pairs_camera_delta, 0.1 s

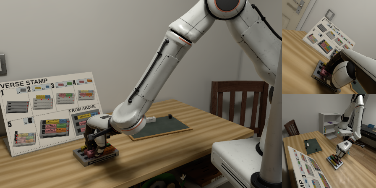R -173 209 1009, -19 81 55, -54 -56 63, 13, tips 21 49 176, 34 84 177, 8 84 177, -14 61 80, -31 59 73. Camera 548, 2 -96 -29

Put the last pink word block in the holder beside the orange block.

position x=+2 y=+2 z=-1 rotation rx=-0.4 ry=+0.1 rz=-0.1 grip=-13 thumb thumb_x=+2 thumb_y=+17 thumb_z=-5 index index_x=-1 index_y=-8 index_z=-2 middle middle_x=+0 middle_y=-7 middle_z=-3 ring ring_x=+0 ring_y=+0 ring_z=+0 little little_x=+1 little_y=+0 little_z=+0
